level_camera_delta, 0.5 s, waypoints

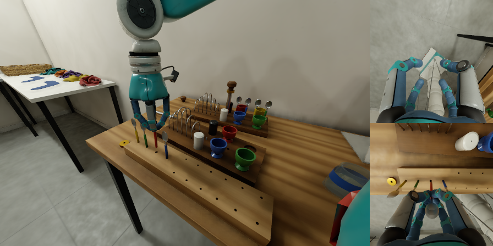R -78 165 272, -1 100 0, 18 0 -98, 1, tips 0 -7 123, 8 0 124, 0 8 123, -7 0 123. L -425 107 -44, 1 100 1, -46 -1 89, 49, tips 0 31 123, 31 0 123, 0 -31 123, -32 0 123. Base. Head -36 30. Camera 286, 0 50 86, 100 0 0

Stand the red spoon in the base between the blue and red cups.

R585458523500501500499t500509495i485500491m500486491r516500490 L500500500500500500501t500499499i500500500m500500500r500500500 B501500500 E502500
